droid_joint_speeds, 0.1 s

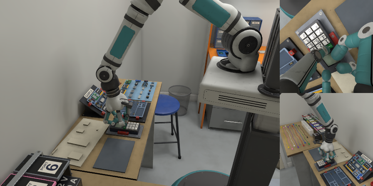R joints -25 48 102 5 45 10, 471 213 50, -26 -6 -96, 94 20 -26, 21, tips 0 -1 147, 25 -9 109, 16 22 108, -16 22 109, -25 -9 108. Torso joints 748. Base. Camera 86 924 637, 35 -81 -47, -92 -40 0

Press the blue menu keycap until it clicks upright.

[0.03, 0.19, -0.07, 0.00, -0.11, -0.03, 0.87, 0.000, 0.000, 0.000, 0.000, 0.000, 0.000, 0.000, 0.000, 0.000, 0.000, 0.000, 0.000, 0.000, 0.000, 0.000, 0.002, 0.000, 0.000, 0.00]
